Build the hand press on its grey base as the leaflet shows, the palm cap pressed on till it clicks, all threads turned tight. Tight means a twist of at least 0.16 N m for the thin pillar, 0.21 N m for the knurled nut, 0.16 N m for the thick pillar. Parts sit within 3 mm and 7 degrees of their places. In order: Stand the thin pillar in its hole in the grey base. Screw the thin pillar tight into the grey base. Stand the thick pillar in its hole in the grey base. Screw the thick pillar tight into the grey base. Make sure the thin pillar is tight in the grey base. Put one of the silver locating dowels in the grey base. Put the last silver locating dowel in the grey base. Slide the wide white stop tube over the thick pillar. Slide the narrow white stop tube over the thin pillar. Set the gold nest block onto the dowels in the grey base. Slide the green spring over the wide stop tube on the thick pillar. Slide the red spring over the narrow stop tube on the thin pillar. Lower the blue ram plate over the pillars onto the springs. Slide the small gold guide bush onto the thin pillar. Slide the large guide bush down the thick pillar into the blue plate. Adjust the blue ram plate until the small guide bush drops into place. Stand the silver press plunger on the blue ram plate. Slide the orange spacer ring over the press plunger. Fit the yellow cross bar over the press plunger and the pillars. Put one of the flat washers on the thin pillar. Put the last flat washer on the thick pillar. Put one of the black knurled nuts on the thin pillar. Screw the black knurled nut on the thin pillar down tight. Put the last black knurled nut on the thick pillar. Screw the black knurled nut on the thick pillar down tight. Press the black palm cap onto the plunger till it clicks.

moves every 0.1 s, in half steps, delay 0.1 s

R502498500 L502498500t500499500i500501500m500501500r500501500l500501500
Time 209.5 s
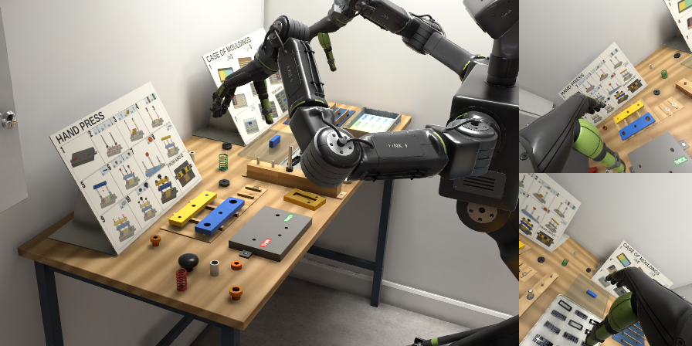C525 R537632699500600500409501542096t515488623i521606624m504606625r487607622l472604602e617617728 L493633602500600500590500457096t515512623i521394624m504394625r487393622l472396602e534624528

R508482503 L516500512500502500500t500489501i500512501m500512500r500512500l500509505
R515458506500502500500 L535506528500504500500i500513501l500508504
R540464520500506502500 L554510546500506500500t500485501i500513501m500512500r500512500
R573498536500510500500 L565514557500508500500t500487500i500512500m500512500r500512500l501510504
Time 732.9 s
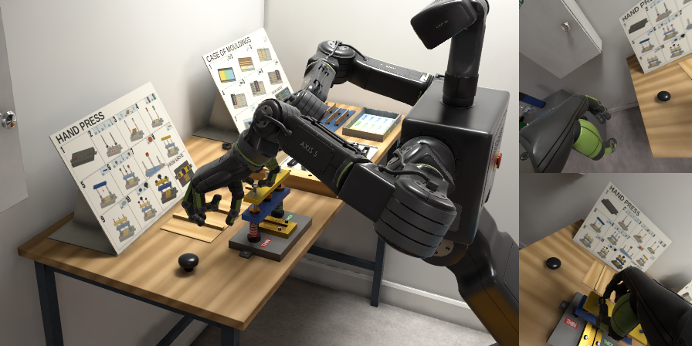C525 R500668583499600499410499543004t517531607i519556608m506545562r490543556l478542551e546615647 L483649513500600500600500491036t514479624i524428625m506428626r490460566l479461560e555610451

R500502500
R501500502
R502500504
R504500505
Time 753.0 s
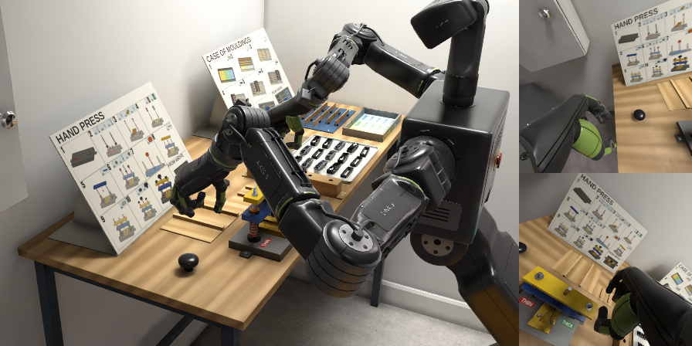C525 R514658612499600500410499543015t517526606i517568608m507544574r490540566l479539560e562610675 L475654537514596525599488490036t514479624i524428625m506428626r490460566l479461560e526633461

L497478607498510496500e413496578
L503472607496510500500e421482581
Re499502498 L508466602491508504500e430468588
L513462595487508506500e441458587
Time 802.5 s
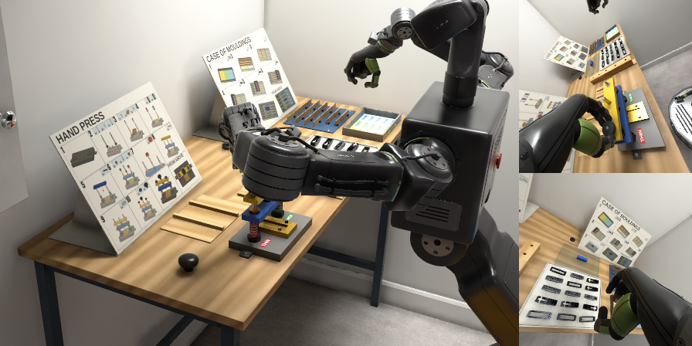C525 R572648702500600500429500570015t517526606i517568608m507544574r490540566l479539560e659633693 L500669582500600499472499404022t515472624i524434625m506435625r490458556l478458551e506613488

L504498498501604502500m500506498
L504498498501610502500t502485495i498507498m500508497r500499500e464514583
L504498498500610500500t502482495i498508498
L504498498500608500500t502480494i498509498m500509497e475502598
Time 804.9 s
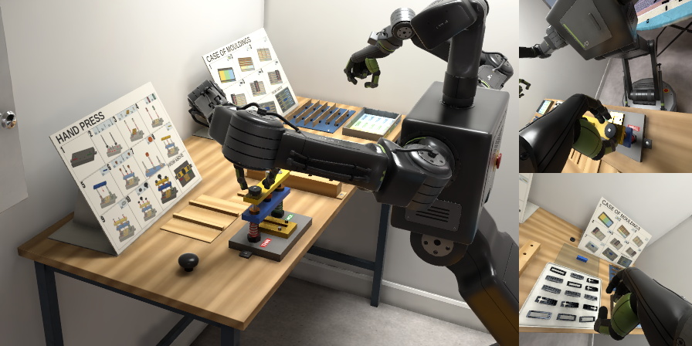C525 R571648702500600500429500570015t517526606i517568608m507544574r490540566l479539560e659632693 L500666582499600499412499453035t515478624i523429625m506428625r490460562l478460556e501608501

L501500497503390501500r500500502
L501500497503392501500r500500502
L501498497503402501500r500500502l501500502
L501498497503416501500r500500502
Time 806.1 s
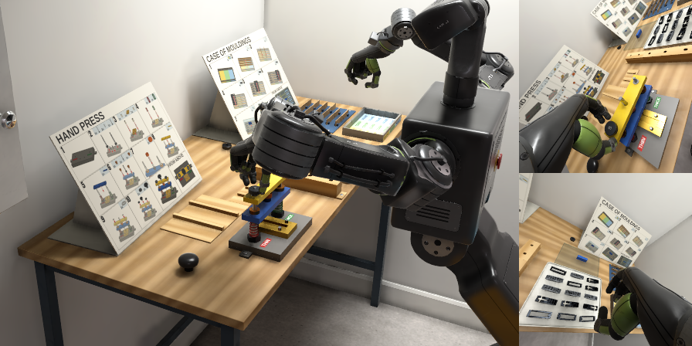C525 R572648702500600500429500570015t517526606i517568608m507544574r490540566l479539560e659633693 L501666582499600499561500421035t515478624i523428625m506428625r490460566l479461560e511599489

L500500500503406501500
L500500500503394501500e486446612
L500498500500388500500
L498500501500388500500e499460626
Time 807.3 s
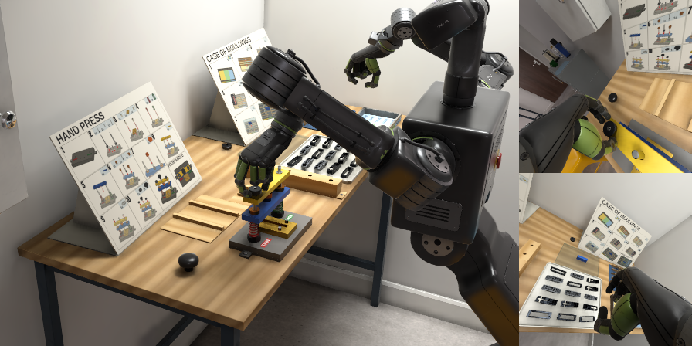C525 R572648702500600500429500570015t517526606i517568608m507544574r490540566l479539560e659633694 L501669582499600500581501558035t515478624i523428625m506428625r490460566l479461560e507588530

L500500500502502499500
L501500502501502497500
hold
hold
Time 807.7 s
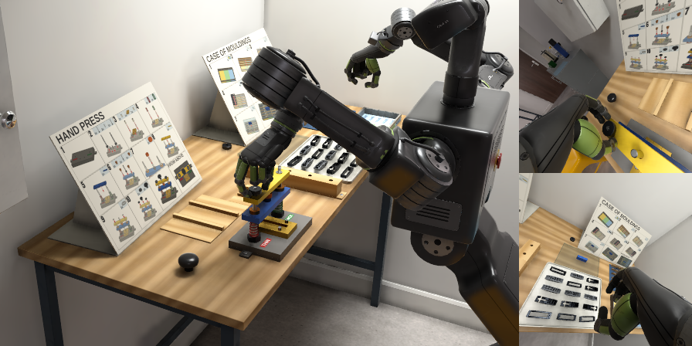C525 R572648702500600500429500570015t517526606i517568608m507544574r490540566l479539560e659633693 L501669583500600500582500557035t515478624i523428625m506428625r490460566l479461560e507588529

hold
Lt500495500i500504500m500505500
hold
Li501504500
Lt500496500i500504500m500505500
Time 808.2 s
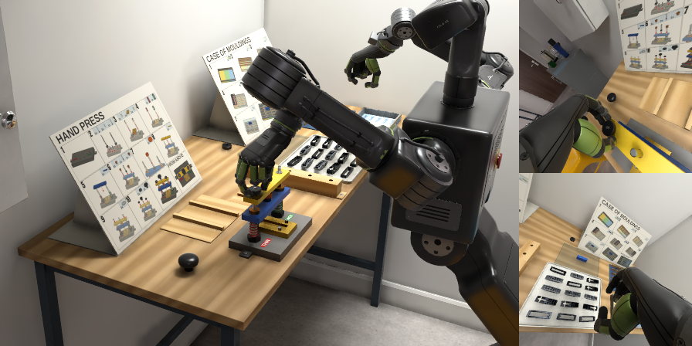C525 R572648702500600500429500570015t517526606i517568608m507544574r490540566l479539560e659633693 L501669582500600500582500557026t515474624i524432625m506433625r490460566l479461560e507588529

Lt500496500i500505500m501500500
Lt500494499i499503499m500503499
Lt502479493i499510497m500510496r500500498l500500498
Lt503466485i498517494m499517492r500500497
L499500498500520500500t502473489i498514495m499514494l501500497e503494488
L498498496501556502500t502472489i498516495m500515494r500500497
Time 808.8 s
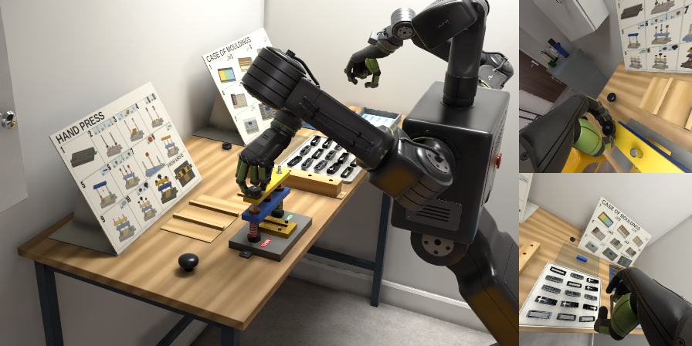C525 R572648702500600500429500570015t517526606i517568608m507544574r490540566l479539560e659633693 L501669583500600500583500556021t516470624i524434625m506434625r490460564l479461558e507588529

L498498496501582502500r500500497l501499498
L500498496500592500500l500500498e498510415
L501498497500592500500t504469488i497515495m499515494r500500497l500500498
L500498500500592500500t504467486i497516494m499516493l500500498
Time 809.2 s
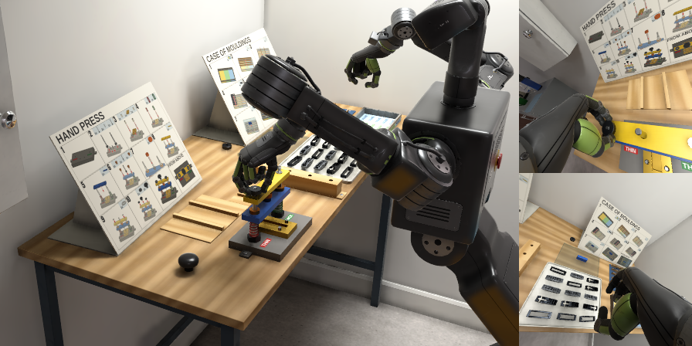C525 R572648702500600500429500570015t517526606i517568608m507544574r490540566l479539560e659632693 L501669582500600500600500500021t515471624i525435625m507434625r490460561l479460555e507590511

L500498500500592500500t505464484i496518494m499518492r500499497l500499498e510536398
L501498497500592500500t505462482i497519493m499519491r500499497l500499498
L501498497501588502500t506461481i497520493l500499498
L501498497500584500500m499520491r500499498l500499498e517536432
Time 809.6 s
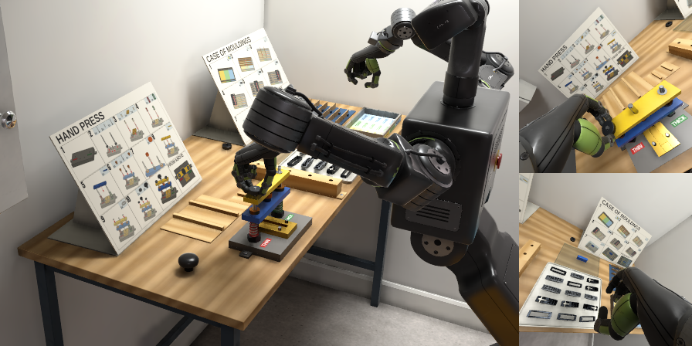C525 R572648702500600500429500570015t517526606i517568608m507544574r490540566l479539560e659633693 L501669582500600500578500437021t515470624i524435625m506435625r490459558l478459553e509599491

L500498500500580500500t506462482
L500498500500574500500
L502498499502568499500r499498499
L502498499500566500500
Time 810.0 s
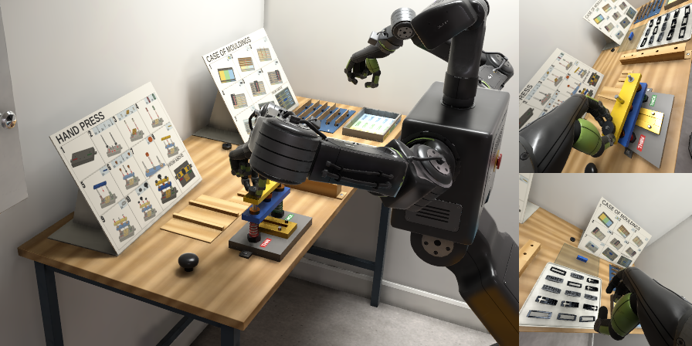C525 R572648702500600500429500570015t517526606i517568608m507544574r490540566l479539560e659633693 L501669582500600500532500405020t515470624i525435625m506435625r490458556l478458551e511605484

L502498499501568502500
L502498499500574500500e481530511
L502498499500580500500
L502498499500586500500
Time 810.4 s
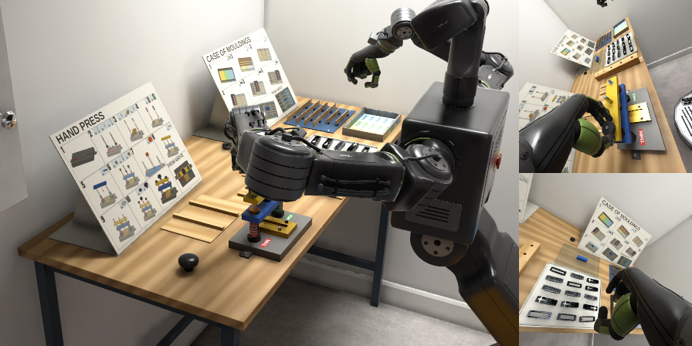C525 R572648702500600500429500570015t517526606i517568608m507544574r490540566l479539560e659633693 L500669582500600500482500402020t515470624i525435625m506435625r490457556l478458551e507612486

L504498498500590500500e467520553
L504498498500592500500
L504498498500582500500
L504498498500564500500e481502553
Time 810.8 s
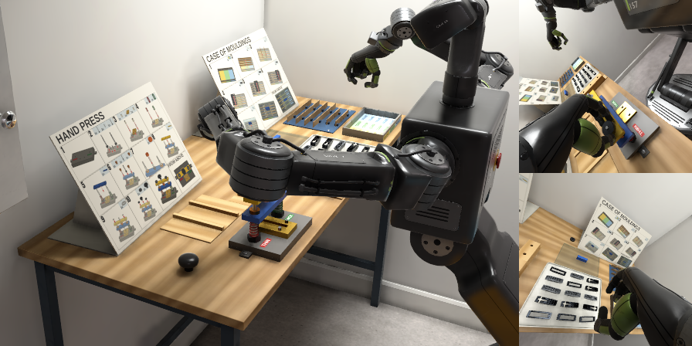C525 R571648702500600500429500570015t517526606i517568608m507544574r490540566l479539560e659633693 L500669582500600500426500433020t515471624i525435625m506436625r490457556l478458551e500616498

L505498497501550502500
L505498496501546502500t505461481m500517492
L505498496498546501500
L503498496498548501500
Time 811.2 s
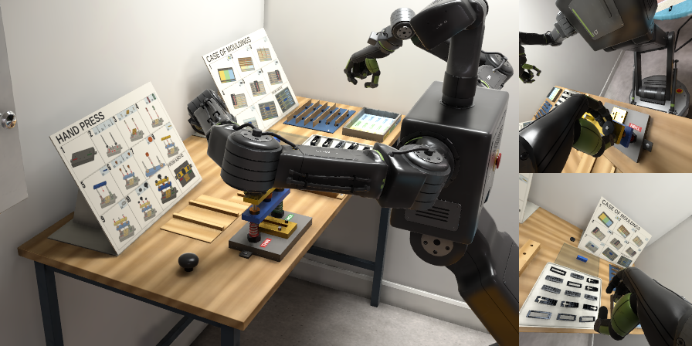C525 R572648702500600500429500570015t517526606i517568608m507544574r490540566l479539560e659633693 L500669583500600501406501465020t517471624i525435625m506436625r490457556l478458551e497616507

L505498496498548501500e492498544
L504498494498546501500
L504498494498540501500
L504498494499528503500
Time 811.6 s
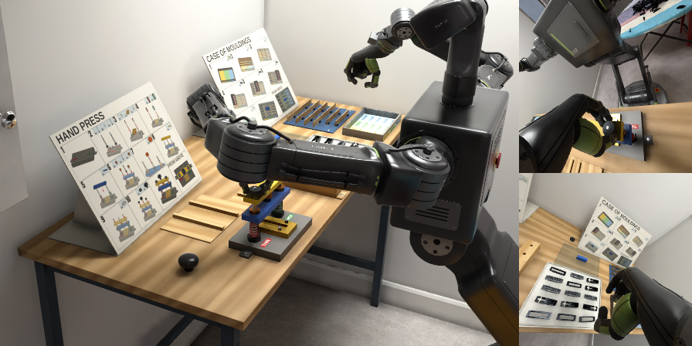C525 R572648703500600500429500570015t517526606i517568608m507544574r490540566l479539560e659633693 L500669583501600501400501498020t519471624i525435625m506437624r490457556l478458551e496617515

L503498492499518503500
L503498492498516501500t499460481i496521492m499515493
L501498493498516501500
L502498495500516500500e500490515
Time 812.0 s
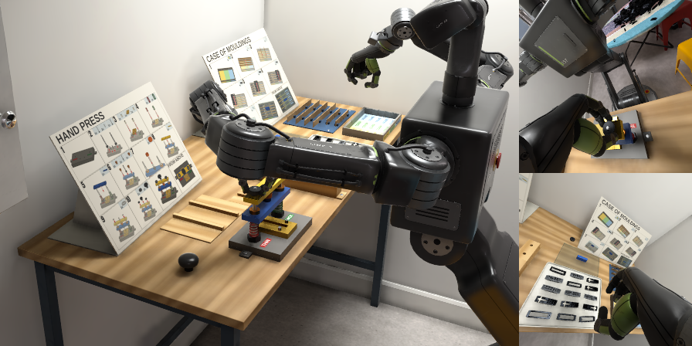C525 R572648702500600500429500570015t517526606i517568608m507544574r490540566l479539560e659633693 L500669583501600500401500512020t520471624i525436625m505437624r490457556l478458551e496617518

L503498496501522502500
L503498496499534503500t498461481
L502498495499544503500
L502498495499546503500
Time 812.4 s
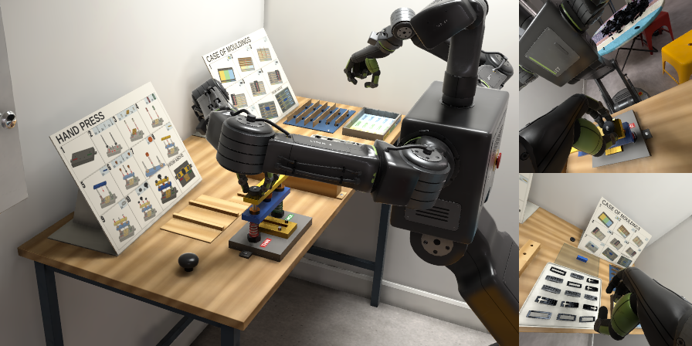C525 R572648702500600500429500570015t517526606i517568608m507544574r490540566l479539560e659633693 L500669583501600501405500532019t521471624i525436625m504438624r490457556l478458551e495616523

L502498495499546503500t496461481e504484531
L502498495499546503500e508468532
L502498495499540503500t493461481e509466529
L500498496499530503500e507474521
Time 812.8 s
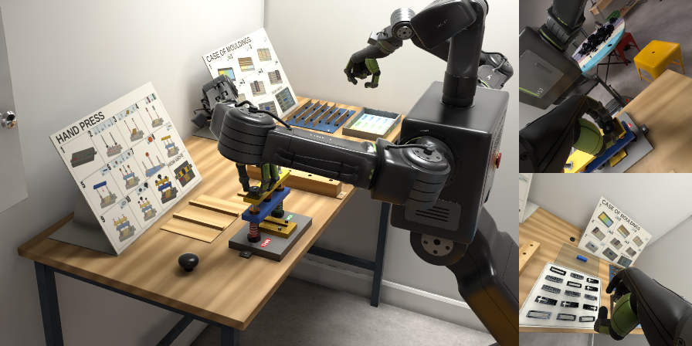C525 R572648702500600500429500570015t517526606i517568608m507544574r490540566l479539560e659633693 L500669583501600501420500561018t523471624i524435625m504439624r490457556l478458551e497612529

L500498496499520503500
L499498494499516503500t491462481m502513494
L501498497500494500500
hold
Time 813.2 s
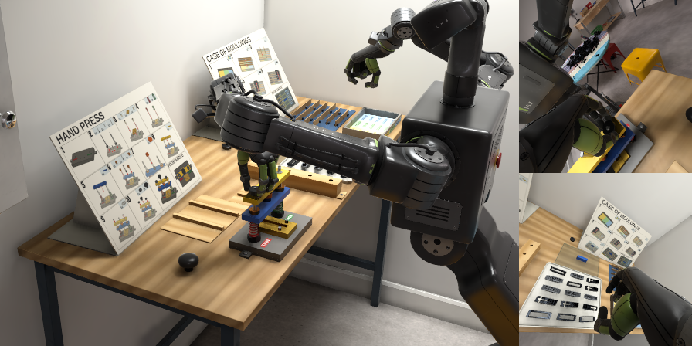C525 R572648702500600500429500570015t517526606i517568608m507544574r490540566l479539560e659632693 L501669583500600500429500570018t522471624i524435625m505439624r490457556l478458551e497611530

Lt490462481m501513494
hold
hold
L502498495501518502500
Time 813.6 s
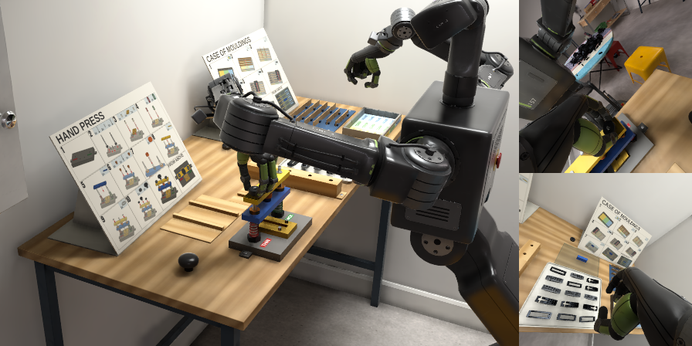C525 R572648702500600500429500570015t517526606i517568608m507544574r490540566l479539560e659632693 L500669583501600500425500566019t520471624i525435625m506438625r490457556l478458551e497611530

L501498493499530503500t490461481i496520492e505486515
L501498493499524503500
hold
L501498493500504500500
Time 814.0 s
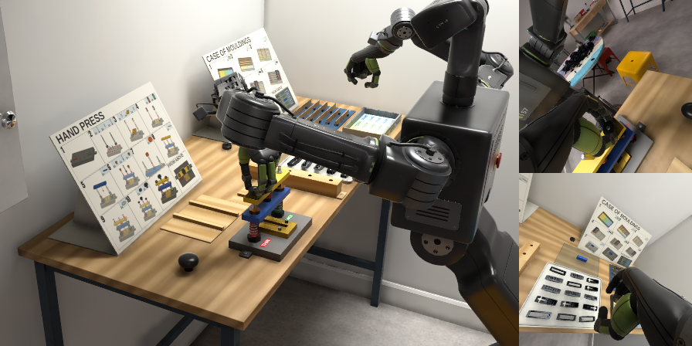C525 R572648703500600500429500570015t517526606i517568608m507544574r490540566l479539560e659632693 L501669583500600500434499576020t519471624i524435625m506437625r490457556l478458551e497609532

hold
L501498497500500500500
hold
hold
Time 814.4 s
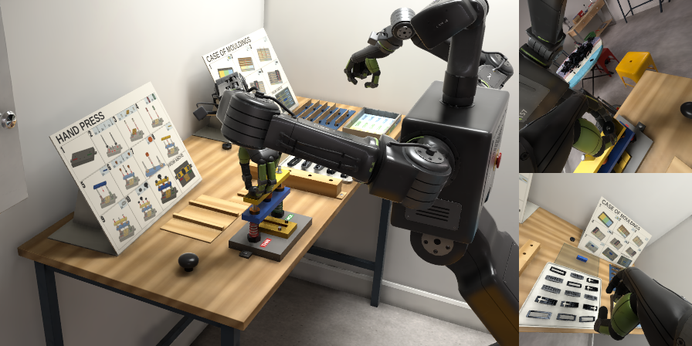C525 R572648702500600500429500570015t517526606i517568608m507544574r490540566l479539560e659632693 L500669583500600500434500575020t518471624i524435625m506437625r490457556l478458551e497609532

hold
L501498497500500500500
hold
hold
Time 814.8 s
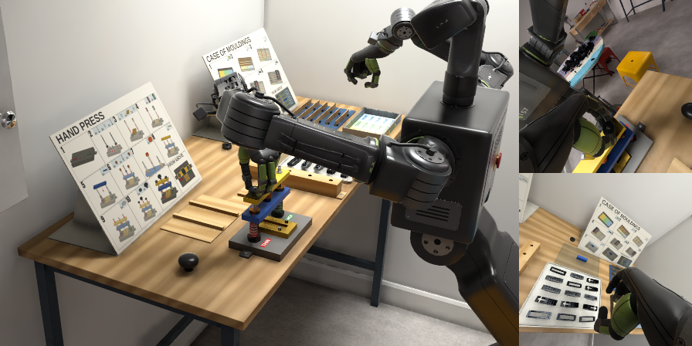C525 R572648702500600500429500570015t517526606i517568608m507544574r490540566l479539560e659632693 L500669583500600500433500574020t517471624i524435625m507437625r490457556l478458551e497609532

hold
Lt494462482i497518493m499514494
Lt495481494i499509498m500507498
Lt500501500i501500500m501500500
Lt500503500i500498500m501498500
Lt500504500i500496500m501495500
Lt498508500i499491500m500491500r500502502l500501502
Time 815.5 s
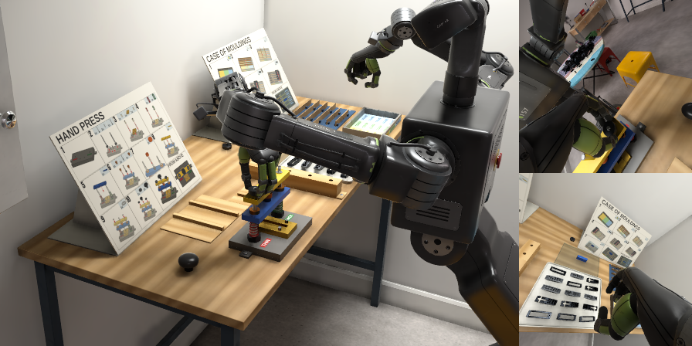C525 R572648702500600500429500570015t517526606i517568608m507544574r490540566l479539560e659632693 L501669583500600500434500575026t518475624i524433625m507434625r490457556l478458551e497609532

Lt497507500m500490500r500501504l500501503
Lt498504500i500497500m499495500r500502507l501503504
Lt499500500i500501500l501501505
L501494497500502500500m500501500r500500504
